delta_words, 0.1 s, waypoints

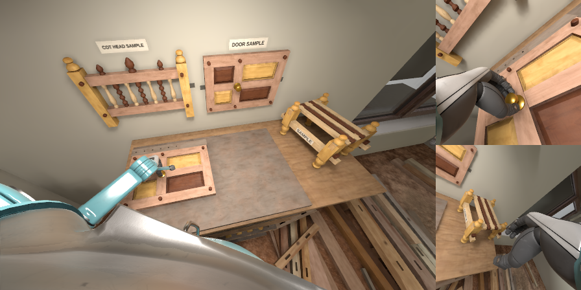R 549 287 209, 9 98 19, 41 -21 89, 58, tips 15 11 125, 21 84 126, 5 84 126. L -283 628 358, -1 100 0, 42 0 -91, 23, tips 16 -28 124, 24 -65 125, 6 -66 125. Base. Head 19 50. Camera 703, 0 77 64, 100 0 0

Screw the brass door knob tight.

R away 1 tipaway 0 open 1t500500500i500501500m500500500 L left 1 up 1 away 1 cw 30 tipright 1 close 15t499490498i499503499m500504499 B500500500 E495500
